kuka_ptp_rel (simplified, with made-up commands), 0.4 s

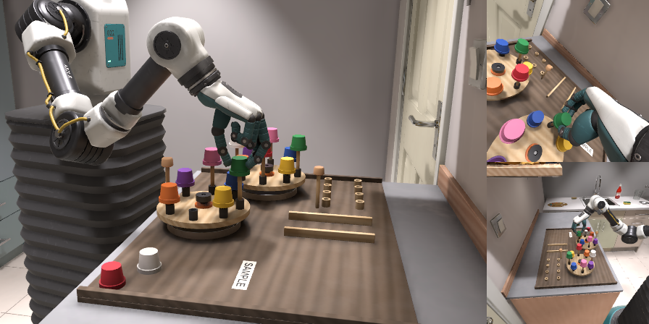R joints 40 27 98 39 -99 -11, 564 -340 136, 0 0 -100, 94 34 0, 23, tips 16 26 124, 24 65 125, 6 64 125, -10 42 58, -22 41 53. Torso joints 365. Base. Camera 866 -1086 350, -36 90 -26, 93 37 0

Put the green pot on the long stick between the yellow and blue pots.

PTP_REL {A1 0.09, A2 -0.09, A3 -0.29, A4 -0.11, A5 0.13, A6 -0.18}
GRIP(25.8)
SET_thumb({thumb_x -0.3, thumb_y -10.0, thumb_z 1.8})
SET_index({index_x 0.8, index_y 5.2, index_z 0.5})
SET_middle({middle_x 0.1, middle_y 6.0, middle_z 1.5})
SET_ring({ring_x 0.0, ring_y 0.7, ring_z -0.3})
SET_little({little_x -0.5, little_y 0.3, little_z 0.1})
